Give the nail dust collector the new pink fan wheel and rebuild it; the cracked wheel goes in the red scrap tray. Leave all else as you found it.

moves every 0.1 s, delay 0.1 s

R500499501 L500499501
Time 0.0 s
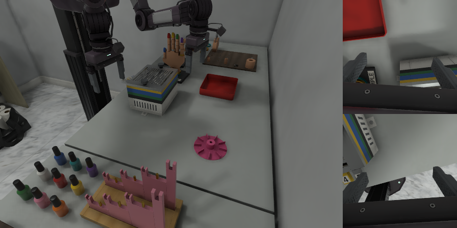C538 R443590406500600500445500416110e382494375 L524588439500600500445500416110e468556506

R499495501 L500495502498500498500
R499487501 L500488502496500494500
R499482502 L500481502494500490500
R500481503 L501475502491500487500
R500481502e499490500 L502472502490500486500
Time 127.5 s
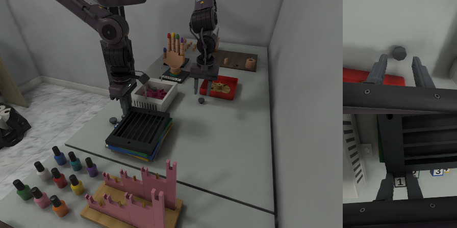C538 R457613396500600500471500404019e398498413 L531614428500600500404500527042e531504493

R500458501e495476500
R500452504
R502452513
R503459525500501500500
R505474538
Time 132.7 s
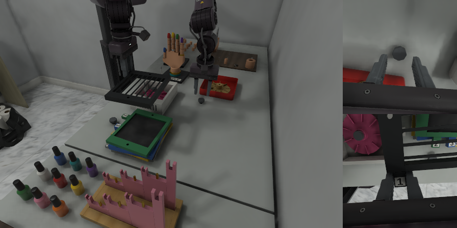C538 R459585421500600500468500405019e393485413 L531614428500600500404500527042e531504493

R509499551500501499500
R509499552500501499500
R508499550500501500500
R507499546
R507500540500501500500e527502505
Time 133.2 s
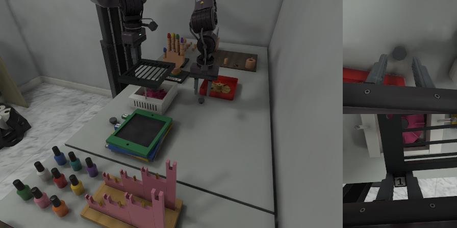C538 R464585448500600500466500406019e407487415 L531614428500600500404500527042e531504493

R504502527
R503503515
R501507508
R499510503
R499507501
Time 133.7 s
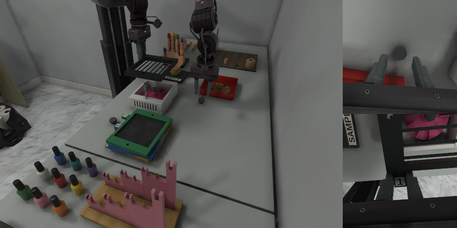C538 R466588459500600500465500406019e414490416 L532614428500600500404500527042e531504493

hold
R499500501
hold
hold
hold
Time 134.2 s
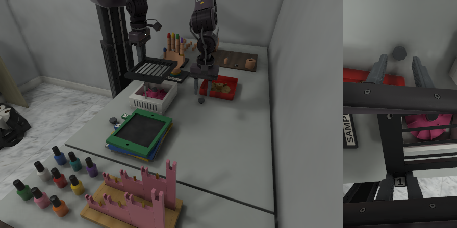C538 R466589459500600500465500406019e414490416 L532614428500600500404500527042e531504493

R500499500
hold
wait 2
R499504500
R500508500
R500510501
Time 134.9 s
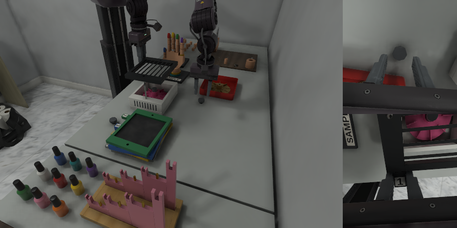C538 R466590459500600500465500406019e415491416 L532614428500600500404500527042e531504493

R499510501
R499510501
R499510501
R499506501
R500501501
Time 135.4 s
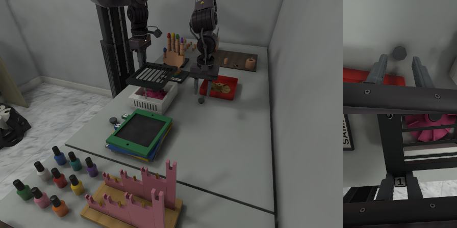C538 R466596459500600500465500406019e415495416 L532614428500600500404500527042e531504493

hold
hold
R500509500
R499519500e503510501
R499524501e504512501
R500524501e505513502
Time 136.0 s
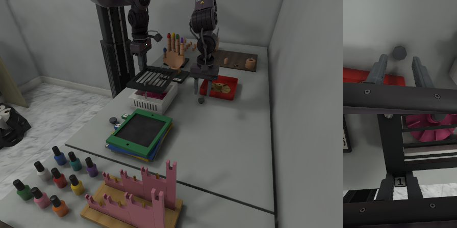C538 R466602459500600500465500406019e417498417 L532614428500600500404500527042e531504493

R499521501e504512502
R499516501500501500513
R499509501
hold
hold
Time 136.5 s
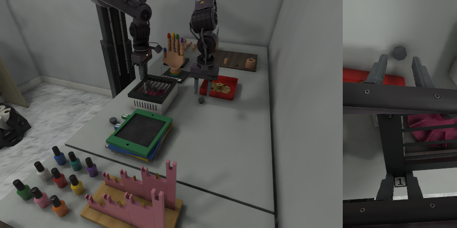C538 R466611459500600500465500406029e418503418 L532614428500600500404500527042e531504493

hold
hold
R499489501
R499478501
R499477498
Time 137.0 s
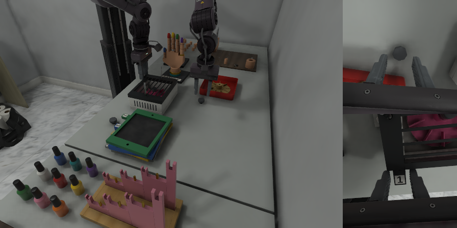C538 R466606459500600500465500406032e417500417 L532614428500600500404500527042e531504493

R499483494
R498490487
R497496479
R495499468500501500500
R493499458e476492494
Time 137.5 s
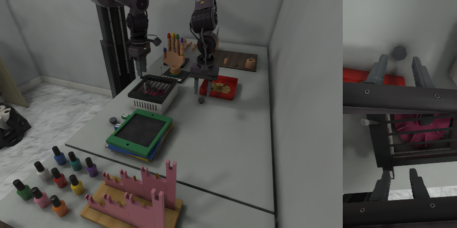C538 R465601449500600500464500407032e410496415 L532614428500600500404500527042e531504493

R492499452500501500500e477490495
R493499451499501500500e479493496
R493499452499501500500e482495497
R493500452500502500500e485497498
R493500451e490496499
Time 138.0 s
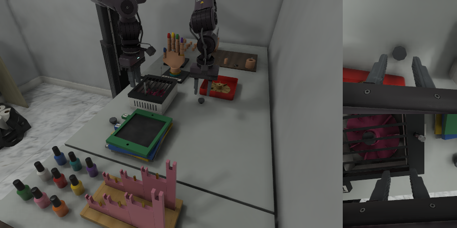C538 R461601422500600500462500408032e399492413 L531614428500600500404500527042e531504493

R493499451499501500500
R493498452499501500500
R493500454
R494504460500501500500
R495509469
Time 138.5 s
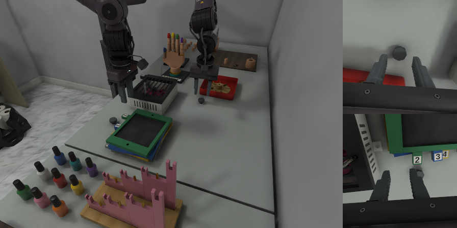C538 R457602396500600500460500408032e396492413 L531614428500600500404500527042e531504493

R497515481499501500500
R499518492
R499512499
R500503501
hold
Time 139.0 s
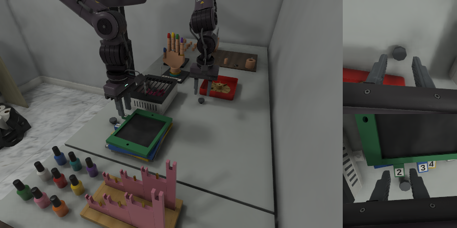C538 R457609390500600500459500409032e399497413 L531614428500600500404500527042e531504493

hold
hold
hold
R500499502
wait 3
R500507501
R500516501e511509502
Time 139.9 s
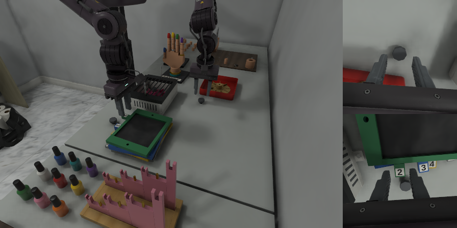C538 R457610390500600500459500409032e399498413 L531614428500600500404500527042e531504493

R500517502
R501512502
R500506501
hold
hold
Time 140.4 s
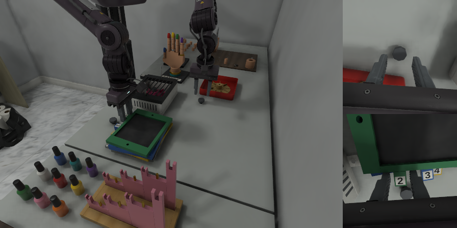C538 R457616390500600500459500409032e401500413 L531614428500600500404500527042e531504493

R499499502500501500468
hold
R500499501
hold
hold
